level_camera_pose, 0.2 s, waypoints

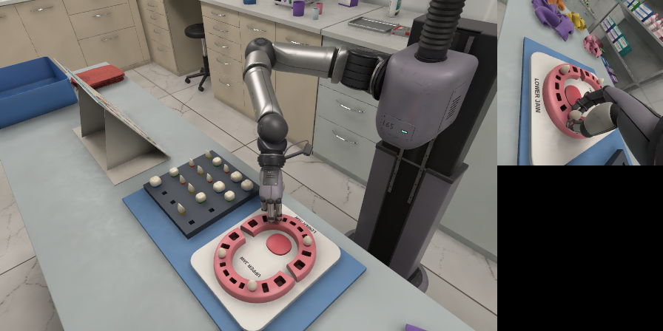R 37 586 524, 2 100 -4, -15 -4 -99, 16, tips 12 25 105, 20 53 105, 5 54 105, -8 37 47. Base. Camera 645, -3 64 77, 100 5 0
R509647381502600496485496401016t500500500i500500500m500500500r500500500 B500500500

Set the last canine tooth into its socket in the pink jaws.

R507642382502600495485496401030t500491500i500509500m500509500r500499503
